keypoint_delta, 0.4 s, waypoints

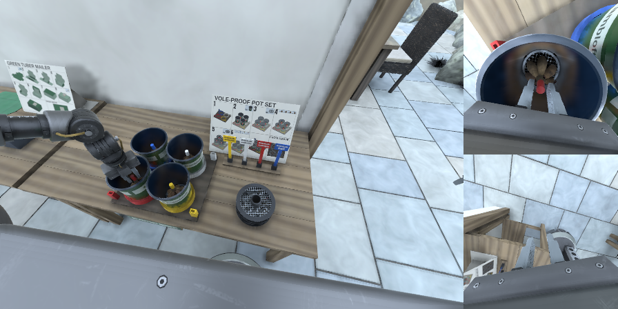R 624 407 199, 0 100 0, 29 0 -96, 26. L -411 619 347, -1 100 0, 77 0 64, 26. Base. Camera 748, 0 80 60, 100 0 0

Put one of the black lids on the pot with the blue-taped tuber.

R500500500 L516428497529500523473500477 B500500500
